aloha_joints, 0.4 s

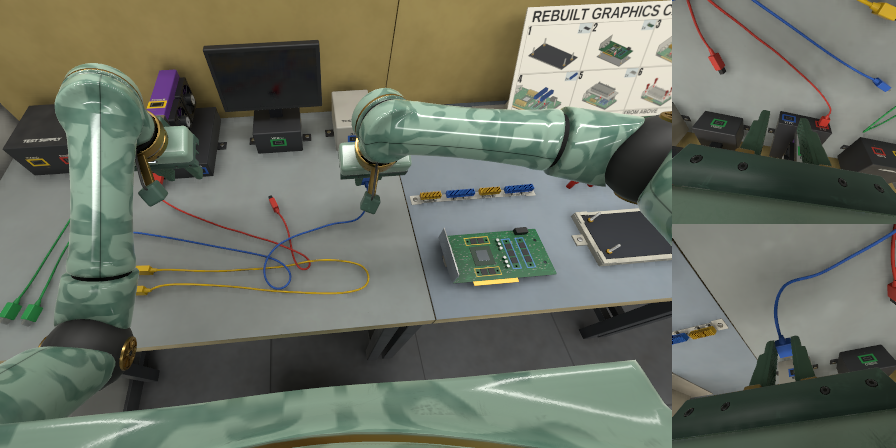R joints 74 28 -88 99 78 -95 103, 515 -101 94, 35 0 -94, 0 100 0, 20. L joints 32 8 -9 106 68 -145 70, 522 230 138, 33 0 -94, 0 100 0, 38. Torso joints 354. Base. Head -5 59. Camera 128 -8 575, 52 -5 -86, -9 -100 0
[0.564, 0.146, -0.158, 1.857, 1.182, -2.531, 1.213, 0.35, 1.289, 0.489, -1.535, 1.732, 1.353, -1.650, 1.800, 0.18, 0.354, 0.000, 0.000, 0.000, -0.090, 1.025]

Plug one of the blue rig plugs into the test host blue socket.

[0.564, 0.145, -0.159, 1.857, 1.182, -2.533, 1.215, 0.35, 1.289, 0.490, -1.534, 1.733, 1.353, -1.650, 1.799, 0.00, 0.354, 0.000, -0.010, 0.000, -0.090, 1.025]
